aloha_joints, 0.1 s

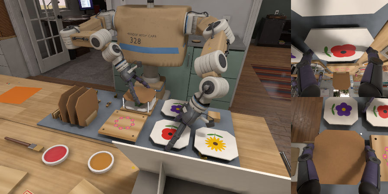R joints 83 12 -83 95 -59 -3 169, 371 71 79, -1 62 -79, 100 0 -1, 126, tips 0 -77 145, 0 76 145. L joints 97 19 -128 39 -48 55 -51, 548 245 35, 0 -47 -88, 100 1 0, 126, tips 0 78 143, 0 -78 144. Torso joints 398. Base. Camera 1059 304 482, -82 -27 -50, -31 95 0
[1.696, 0.332, -2.239, 0.678, -0.833, 0.954, -0.890, 1.00, 0.000, 0.078, 0.143, 0.000, -0.078, 0.144, 1.453, 0.202, -1.441, 1.662, -1.021, -0.052, 2.953, 1.00, 0.000, -0.077, 0.145, 0.000, 0.076, 0.145, 0.398, 0.000, 0.000, 0.000]

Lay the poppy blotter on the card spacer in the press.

[1.696, 0.333, -2.238, 0.679, -0.833, 0.952, -0.890, 0.98, 0.000, 0.072, 0.146, 0.000, -0.071, 0.147, 1.400, 0.200, -1.469, 1.633, -0.984, -0.081, 2.895, 0.97, 0.000, -0.071, 0.147, 0.000, 0.068, 0.149, 0.398, 0.000, 0.000, 0.000]
